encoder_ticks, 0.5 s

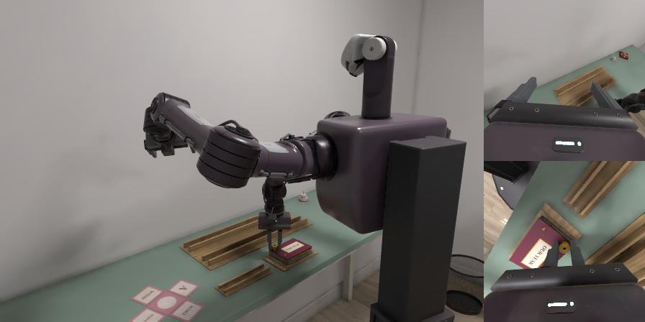R joints 96 -19 -115 83 -64 8 -141, 340 153 52, 0 0 -100, 45 90 0, 22. L joints 70 132 -54 120 -38 37 -82, 400 471 420, 78 -29 -56, -30 -95 8, 110. Torso joints 790. Base. Camera -638 647 648, 90 -35 -25, -37 -93 -3
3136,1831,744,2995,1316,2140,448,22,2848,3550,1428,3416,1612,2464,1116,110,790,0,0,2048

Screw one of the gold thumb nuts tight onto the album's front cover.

3132,1829,739,2990,1319,2137,447,16,2848,3550,1428,3416,1612,2464,1116,110,790,0,0,2048
